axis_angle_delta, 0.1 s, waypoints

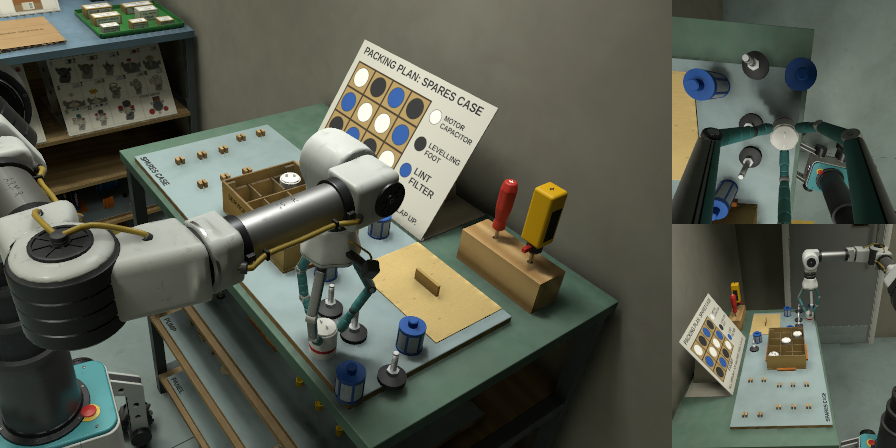R 450 -474 67, 0 0 -100, -96 28 0, 38, tips 0 -25 198, 22 13 199, -23 14 199. Base. Camera 111 -1102 764, 39 72 -57, 90 -44 7

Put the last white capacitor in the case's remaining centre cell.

position: 0.0 0.0 3.3; rotation: -0.97 -0.15 0.17 0.1; gripper: 2.4; thumb: 0.0 1.0 -0.3; index: -1.4 -0.8 -0.4; middle: 1.5 -1.0 -0.5
base: 0.0 -0.1 0.0
